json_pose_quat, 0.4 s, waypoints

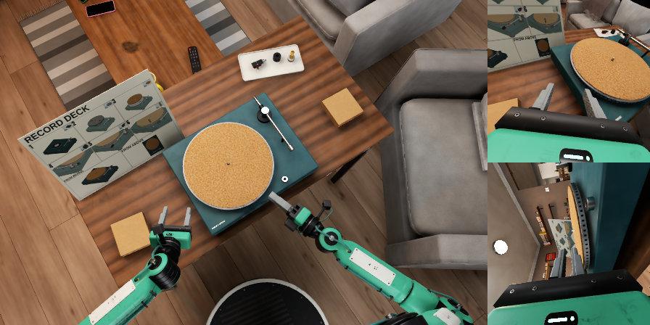R 496 -194 129, 89 46 -4, -4 -2 -100, 12. L 568 95 133, 76 -36 -54, -43 -90 0, 60. Base. Camera 320 -15 1247, 27 -12 -96, -39 -92 0
{"right": {"position": [0.496, -0.194, 0.129], "rotation": [0.590, -0.618, 0.375, -0.360], "gripper": 0.012}, "left": {"position": [0.568, 0.095, 0.133], "rotation": [0.106, 0.857, -0.196, 0.465], "gripper": 0.060}, "base": [0.000, 0.000, 0.000]}

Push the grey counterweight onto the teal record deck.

{"right": {"position": [0.489, -0.197, 0.197], "rotation": [0.593, -0.615, 0.374, -0.361]}, "left": {"position": [0.569, 0.094, 0.138]}}
